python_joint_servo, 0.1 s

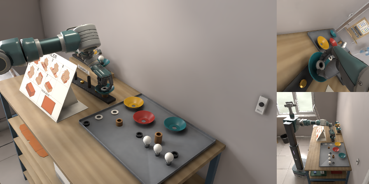R joints 5 97 -38 87 -105 91 -40, 248 -640 79, -10 3 -99, -79 -61 7, 32, tips 15 19 124, 24 65 125, 7 66 125, -10 41 59, -22 40 54. Torso joints 789. Base. Camera -910 -245 787, 76 -40 -52, -44 -90 3
arm.servo_j([0.085, 1.689, -0.661, 1.518, -1.840, 1.592, -0.702])
arm.gripper.move(0.032)
arm.move_thumb(0.015, 0.019, 0.124)
arm.move_index(0.024, 0.065, 0.125)
arm.move_middle(0.007, 0.066, 0.125)
arm.move_ring(-0.010, 0.041, 0.059)
arm.move_little(-0.022, 0.040, 0.054)
torso.move(0.789)
base.move(0.000, 0.000, 0.000)

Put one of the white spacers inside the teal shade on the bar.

arm.servo_j([0.082, 1.771, -0.750, 1.576, -1.773, 1.421, -0.629])
arm.gripper.move(0.017)
arm.move_thumb(0.015, 0.028, 0.123)
arm.move_index(0.024, 0.062, 0.125)
arm.move_middle(0.006, 0.063, 0.124)
arm.move_ring(-0.011, 0.042, 0.060)
arm.move_little(-0.021, 0.040, 0.053)
